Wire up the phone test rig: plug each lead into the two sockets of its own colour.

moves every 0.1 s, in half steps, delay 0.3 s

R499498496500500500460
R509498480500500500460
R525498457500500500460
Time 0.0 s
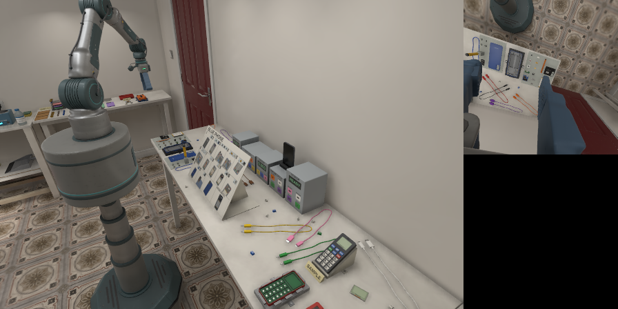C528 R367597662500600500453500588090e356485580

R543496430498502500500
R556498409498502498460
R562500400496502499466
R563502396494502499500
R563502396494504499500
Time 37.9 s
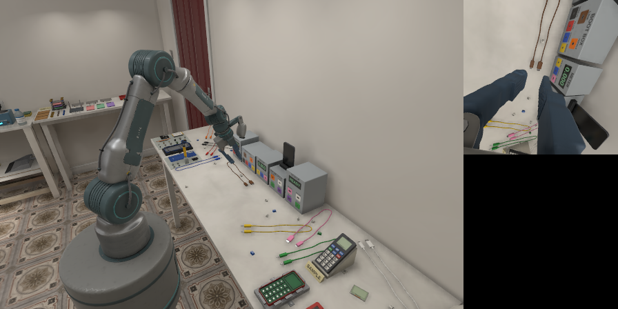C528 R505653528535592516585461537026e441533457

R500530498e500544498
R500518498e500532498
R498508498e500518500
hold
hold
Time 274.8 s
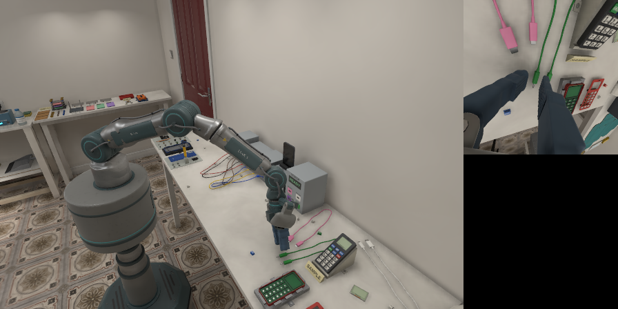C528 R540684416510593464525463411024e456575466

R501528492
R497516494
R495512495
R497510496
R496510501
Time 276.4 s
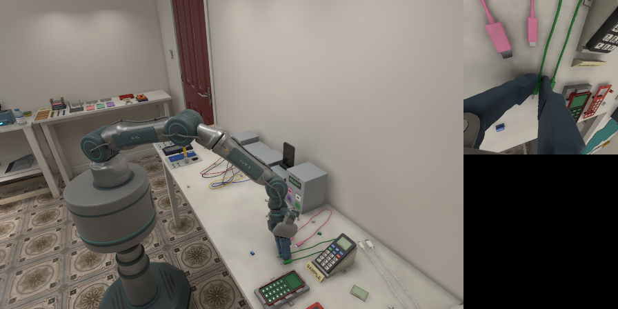C528 R541693413511592463526462411008e458583465

R496464501
R496460501
hold
hold
hold
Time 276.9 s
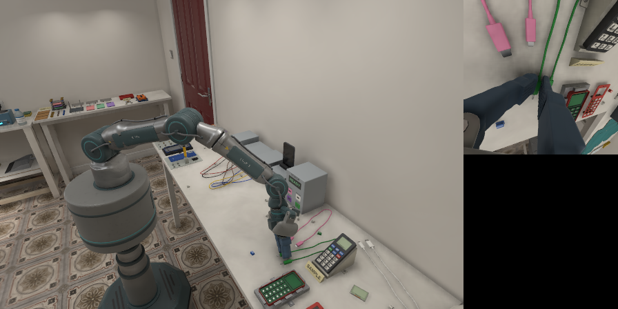C528 R541690413511593464526463411008e457581465

hold
hold
hold
R496494503
hold
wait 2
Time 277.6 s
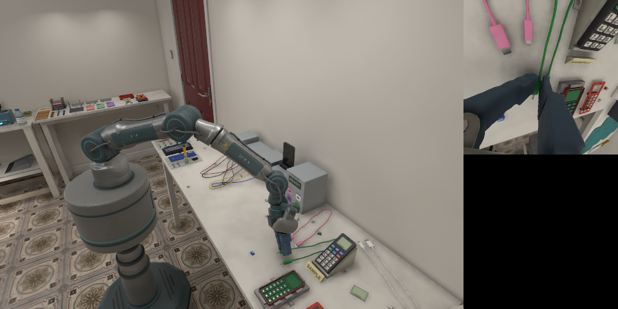C528 R541687413511593464526463411008e457579465

R511470504
R525440506500498500500
R540408511500486500500
R545396513502472500500
R553382513502460500500
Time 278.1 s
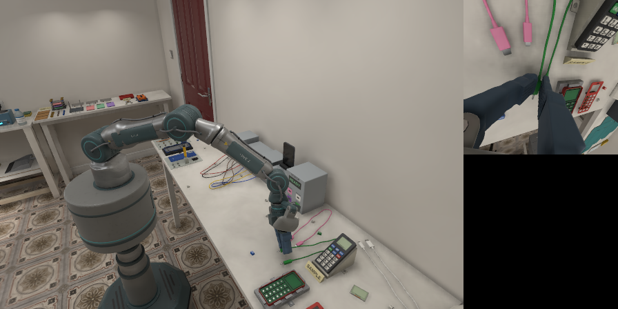C528 R543684414511593464526463411008e457579465

R553376513502452500500
R549372514500446498500
R539370512499442496500
R519364505496438490500
R498362498494436487500
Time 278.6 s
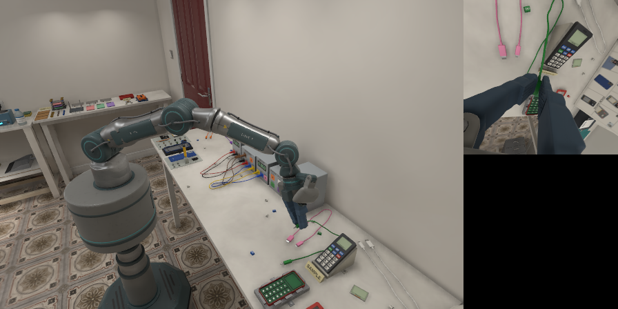C528 R556657416520593470552464422008e455574467

R477362494489432486500
R464366492486430488500
R458370489484428489500
R458370489482426489500
R456370491480426491500
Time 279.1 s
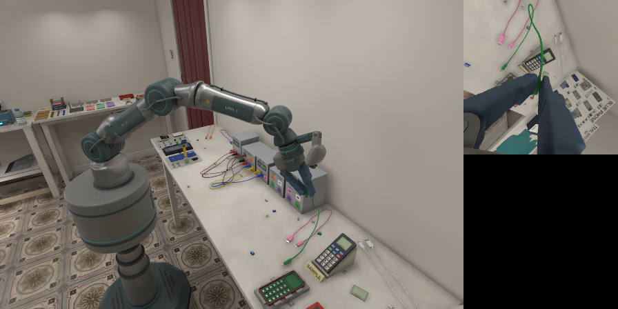C528 R557624417541589482581455463008e445555465

R452372494477426494500
R444380505473426496500
R433392522473426496500
R420428554476426502500
R409468583477428506500
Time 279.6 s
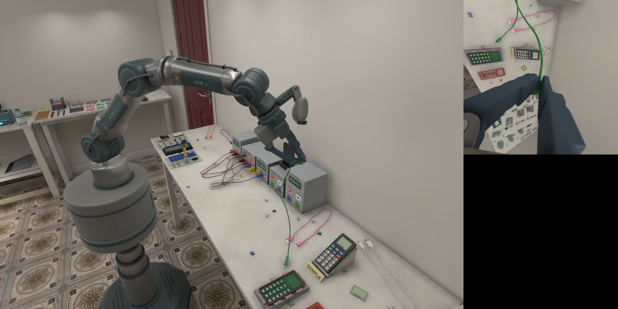C528 R548595414554584496583448519008e429539463

R406502603477428510500
R405516608480428512500
R407524607482428513500
R407526607482430513500
R407524607482434511500
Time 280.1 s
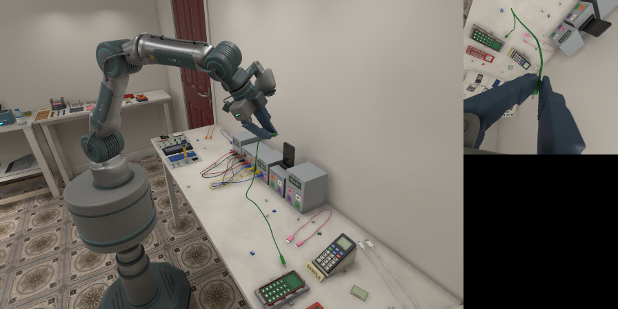C528 R527581432549586513549461578008e414525469

R407524607484436511500
R408526605486438511500
R412534604488440510500
R424550604488444512500
R440568601490448514500
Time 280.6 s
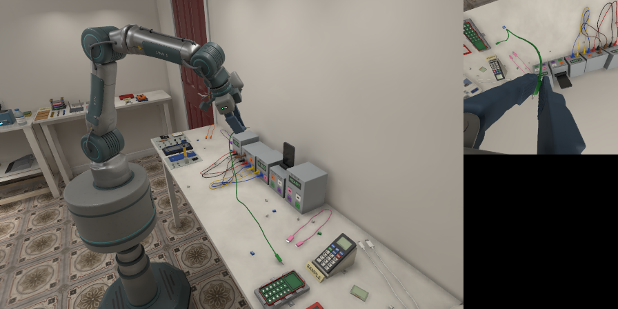C528 R507586455533592521505476597008e399515481

R465590591492454515500
R485606580497464517500
R502614571499478516500
R507616568501492516500
R509614565501498516500
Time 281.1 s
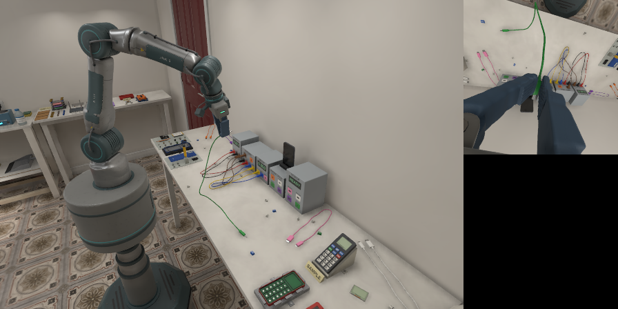C528 R491603482511597523459484590008e394513489

R512614561501500516500
R522614555498500514500
R533616549498502513500
R547614539497502509500
R557612527499500504500
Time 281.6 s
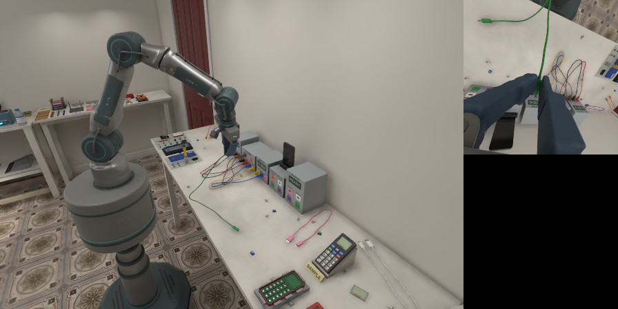C528 R494633498495597523456477587008e413520492

R568608517
R573604514
R577600513
R578594515
R572580518
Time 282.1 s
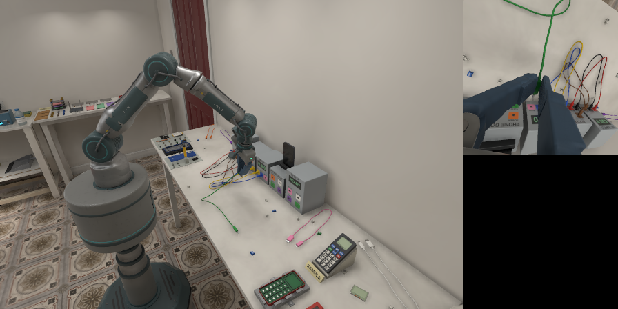C528 R508662506488597522457475587008e438539495

R566564521
R554544519
R541530517
R522514508
hold
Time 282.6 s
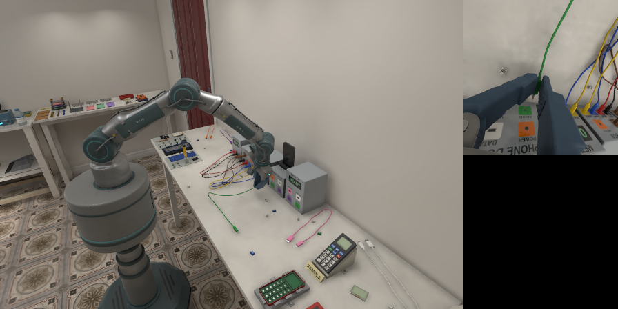C528 R526684511488597522457475587008e455563497

hold
R498494500
hold
hold
R514496508
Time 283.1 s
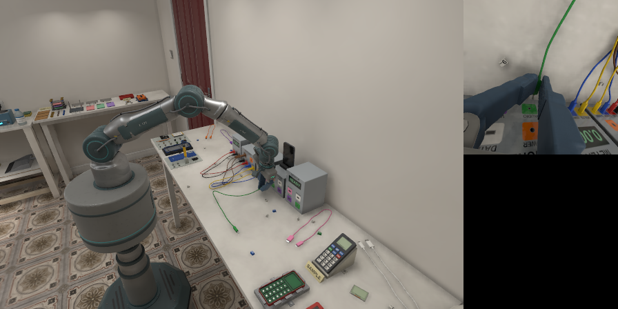C528 R530687512489597522457476587008e459570498

R529496515500502500500
R529498515
R520500511
R516498509
R518498511
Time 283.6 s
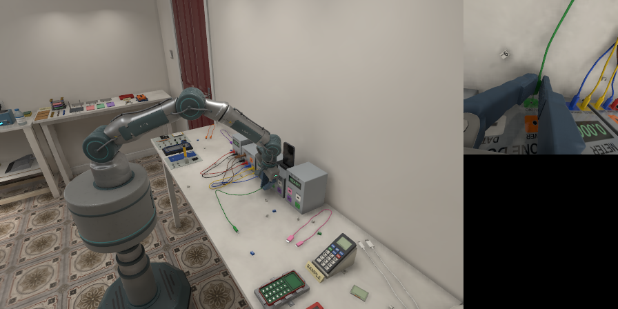C528 R534687514489597522458476587008e460573499

R518498511
hold
hold
R502498502500500498507
R498496500
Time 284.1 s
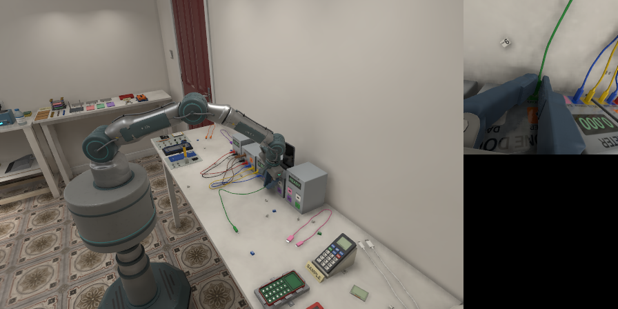C528 R538687516489597522458476587008e462578500

hold
hold
R494496499
R487496498500500498500
R474498490499502484500
R465502484499506470500
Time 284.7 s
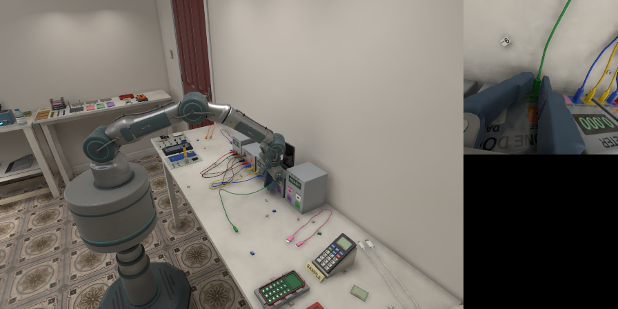C528 R538687516489597522458476587015e461577500

R471506483498508462500
R490512490498506462500
R501510496498502476500
R500502498498500490500
R498496500
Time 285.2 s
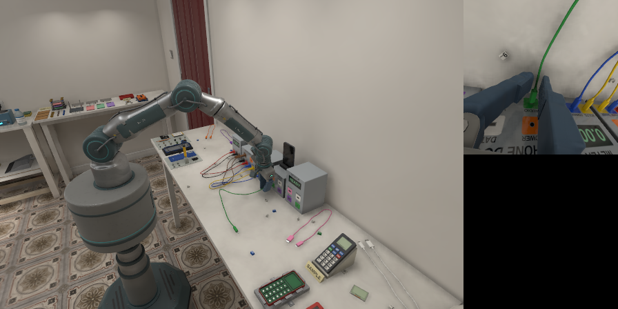C528 R533688513506598521457484589015e455563499

hold
hold
R498498500500500500493
R500498500
R507496503
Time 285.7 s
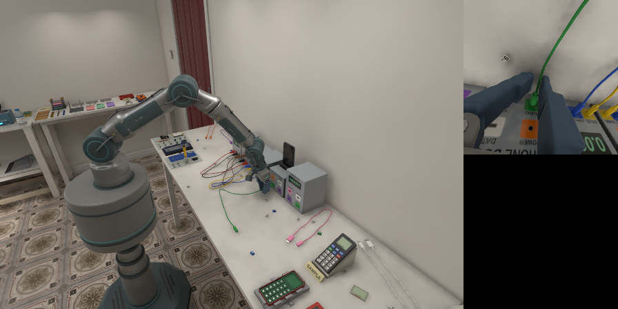C528 R533690513517597520457489589015e454560499

R514494508
R518492511
R527488514
R531486517
R533484517499502496500
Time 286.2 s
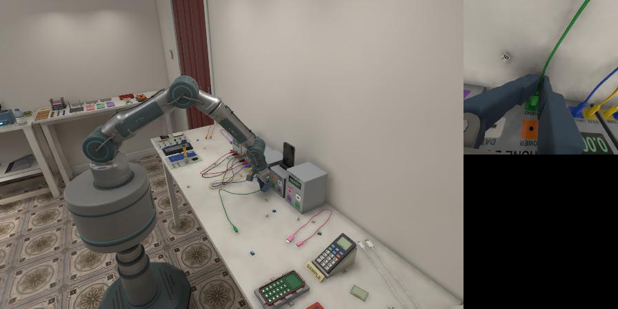C528 R534690513516597520457489589005e454561499

R535484516
R535484516
hold
hold
R517490507503500491518
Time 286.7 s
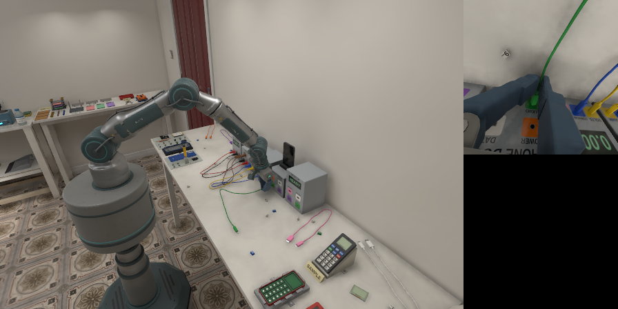C528 R535689513514597519457489590005e455564500

R500494500
R494492499
R487486498
R478468492
R469452485500498498500
R460446491500490498500
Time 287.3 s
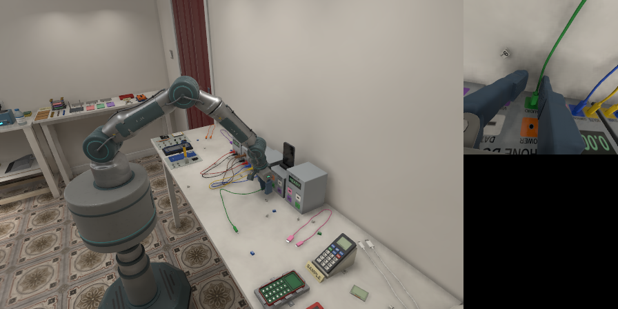C528 R534689514516597520457489590024e455561500

R454448502502476500500
R444456518503456504500
R436464529503438504500
R431474538503426504500
R432480540505424505500
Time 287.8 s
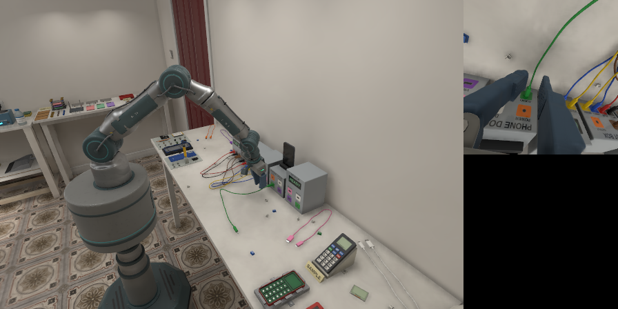C528 R526679512515596522447489584024e448551498

R434484540503422508500
R438488539503422506500
R439488537501422506500
R441490534501424506500
R445490532501422506500
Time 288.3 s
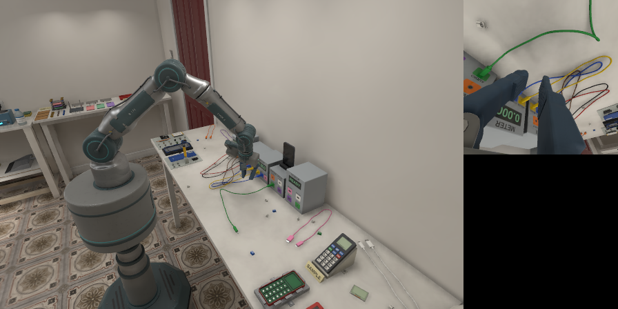C528 R510673521495596528408485536024e444546500

R444492530499422506500
R446492529499424506500
R448490529497424505500
R452490526497424505500
R452490526497424505500
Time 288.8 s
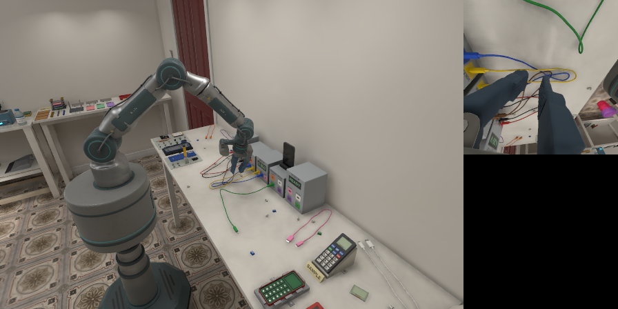C528 R496672529474595518407480470024e443545507

R452492526497424505500
R454492526497424505500
R454492526494424503500
R455492524494424503500
R456492526494422501500
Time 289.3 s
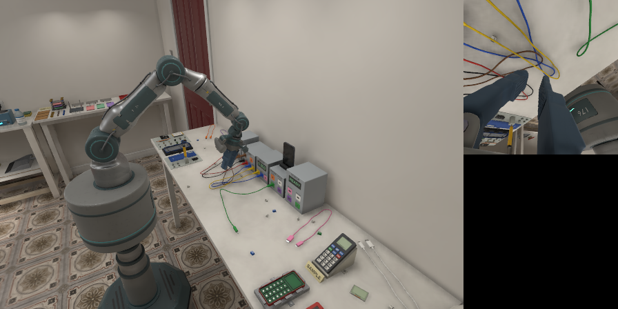C528 R485670536466594495446476420024e440544519

R458490525494422501500
R456490528494424499500
R458490525496424499500
R458492527496424499500
R458492529496424499500
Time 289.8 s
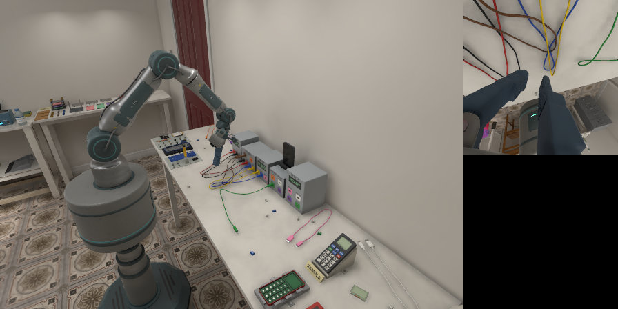C528 R474668543477592470508471405024e431540531

R459492531495424497500
R457490532495424497500
R455490532497424496500
R455492534497424496500
R453492536499424494500
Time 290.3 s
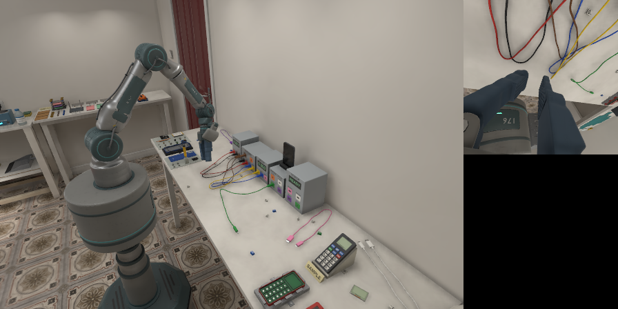C528 R464667550503591459565467432024e417534539

R450492539499424494500
R446492542499426496500
R444492542499428496500
R446494542501434496500
R448498537502444498500
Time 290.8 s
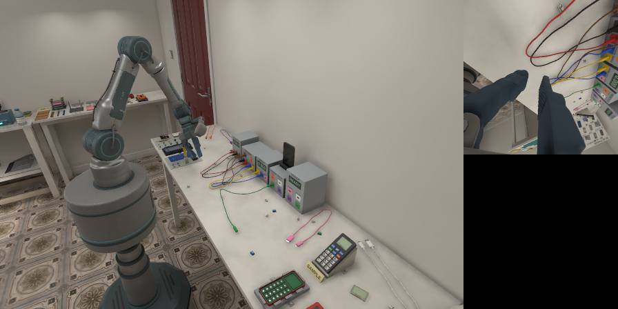C528 R452665560533589469592462488024e402526542

R455500532502460500500
R462500527502474500500
R478500514502488500500
R490500504
hold
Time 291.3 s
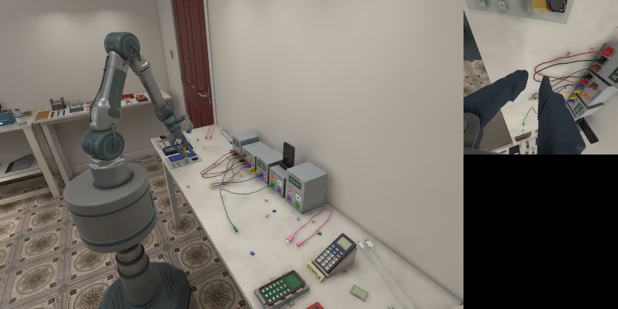C528 R440664570546588488586459531024e390522542

hold
hold
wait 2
R501498494
hold
hold
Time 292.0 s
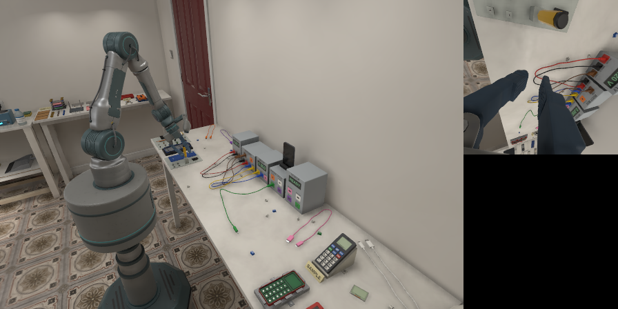C528 R438665572546588490585459534024e388522542

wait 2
B500496500
B499490500
R501498496 B499481500
B498472500
B498463500
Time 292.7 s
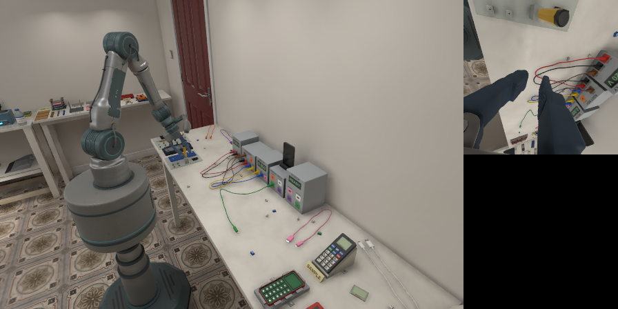C528 R438665571546588490585459534024e389522542

B497456500
B496449500
B496442500
B496437500
B496432500
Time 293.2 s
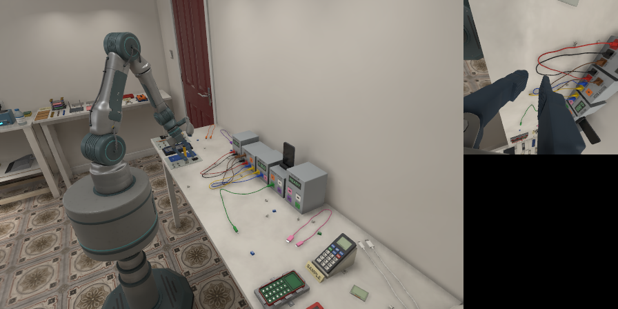C528 R445665557546588490585459534024e395522528

B495429499
B495425499
B495424500
B495423500
B494424500
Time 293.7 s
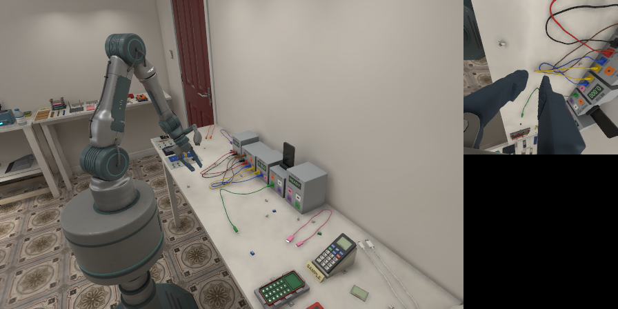C528 R458665529546588490585459534024e409522499

B494424500
B495427500
B496430500
B496435500
B496440500
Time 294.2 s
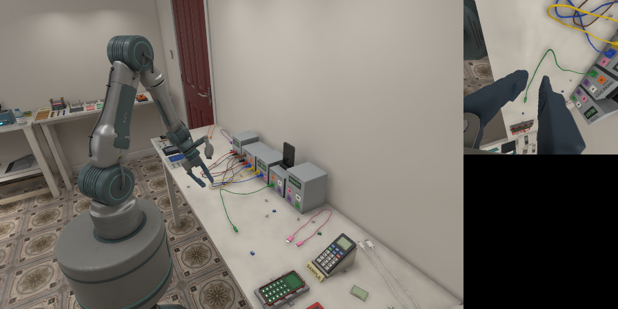C528 R474665494546588490585459534024e425522465

B496446500
B497452500
B497459500
B498468499
B498476500
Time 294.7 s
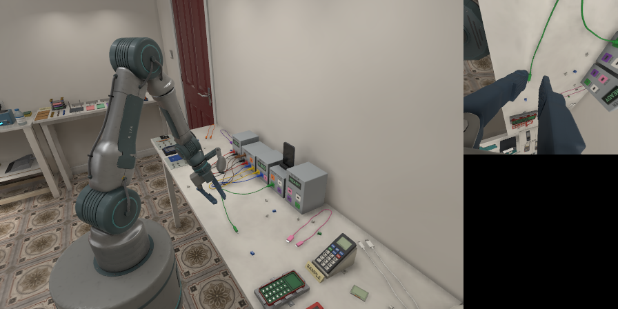C528 R488665464546588490585459534024e439522436

B499485500
hold
hold
hold
hold
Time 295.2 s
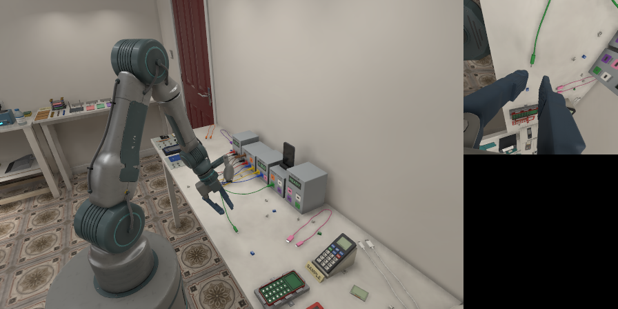C528 R495665451546588490585459534024e445522422

hold
R502524498
R506550501
R509568503500498500500
R509566503
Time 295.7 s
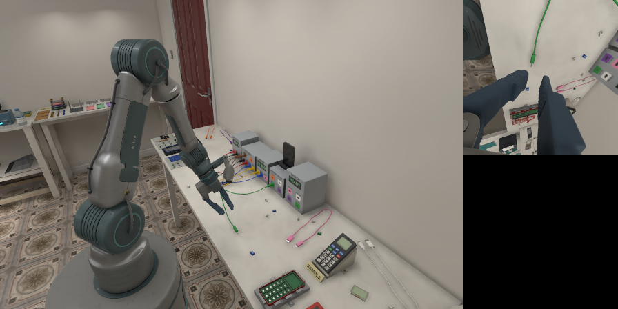C528 R495665450546588490585459534024e445522422

R506558499
R506544499
R504524497
R502508498500498500500
hold
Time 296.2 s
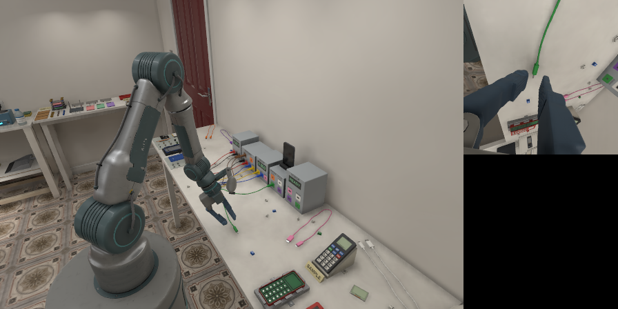C528 R497680451546588490585459534024e453532434

hold
R508514497502500500487
R515532493
R517536491
R513528494
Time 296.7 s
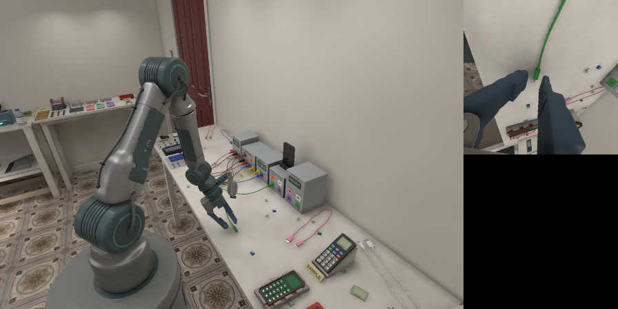C528 R497683451546588490584459535024e454535436

R507518495
R505516495
R503510495
R504510497
R504510497
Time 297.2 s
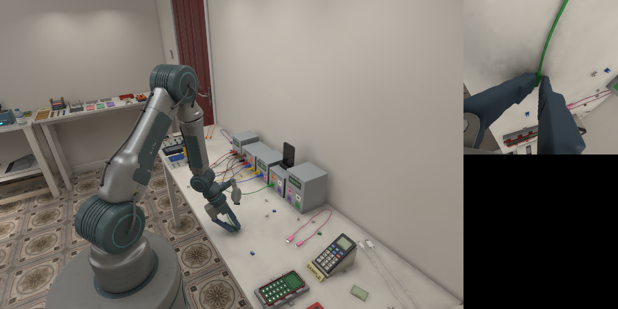C528 R501691450546588491584459535011e460541440

R504510497
hold
hold
R502502498
R499494496
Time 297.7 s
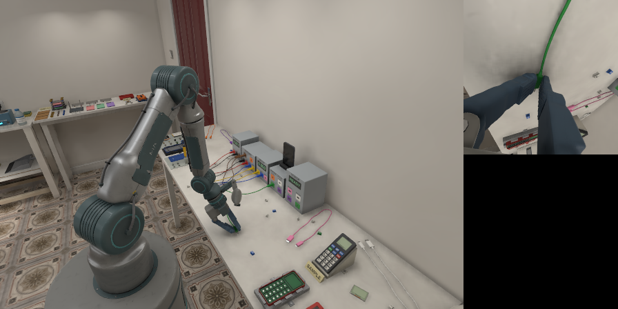C528 R501692450546589491585460535010e461541440

R502494498
R504496497
R504504499
R502510498
R500510498
R502510500
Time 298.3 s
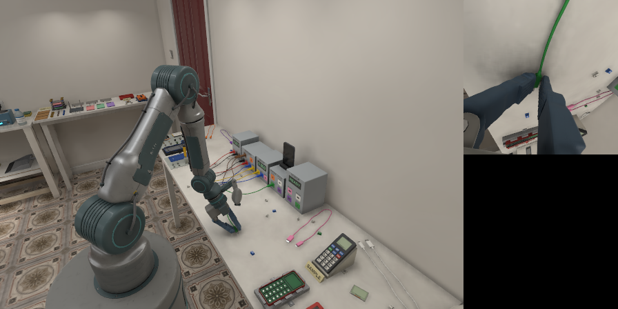C528 R501691450546588491585459535011e460541440

hold
hold
R502510500500502498497
hold
hold
hold
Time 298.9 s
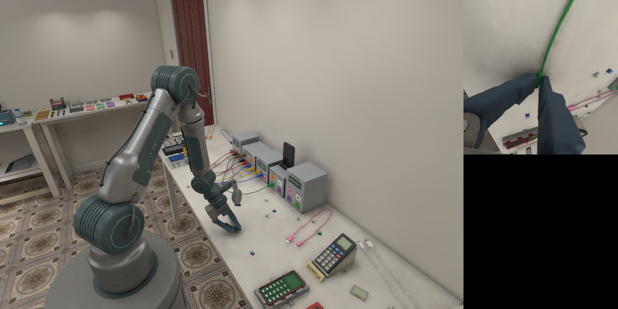C528 R501692450546588491585459535009e461542440

hold
hold
R502504500
R502494500
R502480500
R500464498
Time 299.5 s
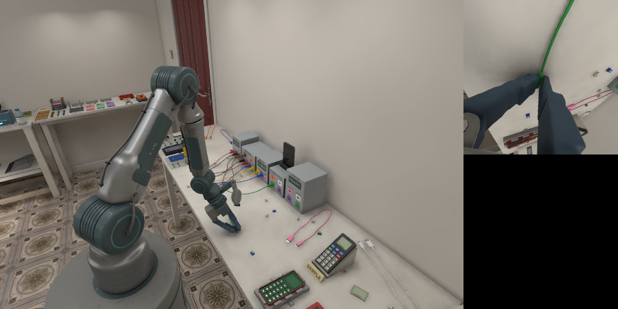C528 R501692450547588491584458534007e461542441

R497462496
hold
hold
hold
hold
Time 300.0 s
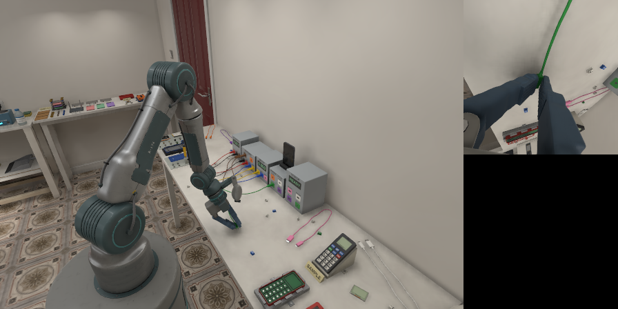C528 R501687451547588491584459534007e458537437

R500480498500520500500
R500466500500542502500
R499460504501562504500
R496464503503574506500
R494466501503584508500
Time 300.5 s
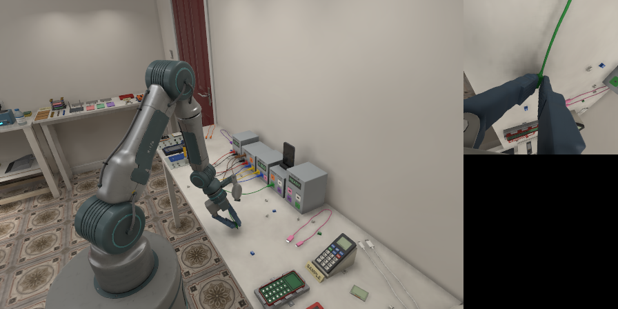C528 R501686450547588490585459534007e458537437

R492466499505588507500
R492468501507588507500
R492468501509588507500
R494468501509588505500
R496466501511588502500
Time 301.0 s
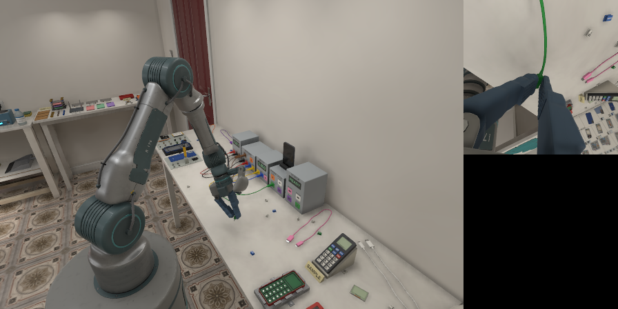C528 R501676451527590467589463472007e458535434

R498466500510588500500
R500466500510586500500
R503468495510586498500
R509470492510586498500
R510474486508588497500
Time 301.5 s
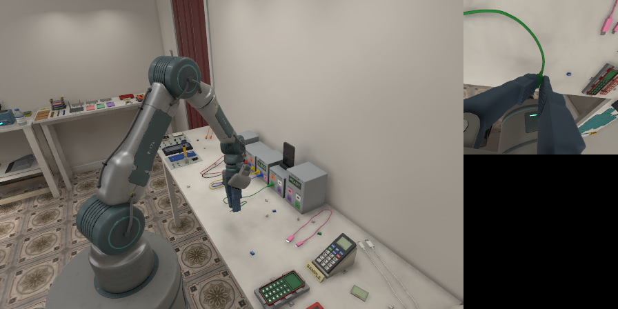C528 R500668452497594466544470415007e463533429

R514478485506588497500
R515482481503586495500
R519486479503586495500
R522490474502586498500
R525492469500588500500
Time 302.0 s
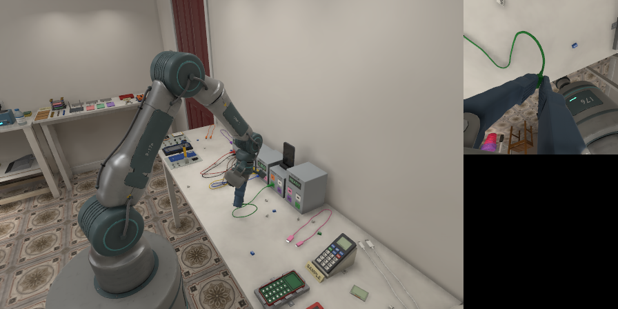C528 R502662451479596483471477407007e467530419

R530494464500586500500
R534498460500586500500
R535504455500586500500
R537506457500588500500
R537510457500588498500
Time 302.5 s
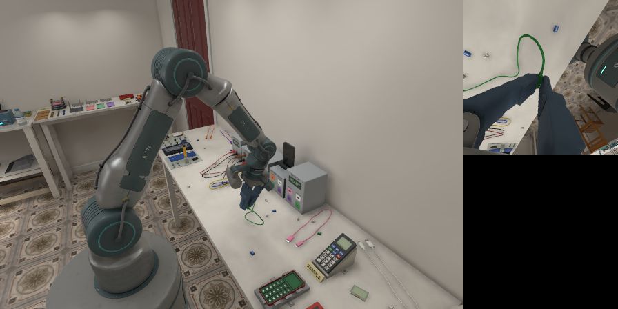C528 R508660444475597502415479453007e470527408

R538510459500586498500
R538512461500584498500
R538514461500582500500
R534514464500576500500
R529512469500566500500
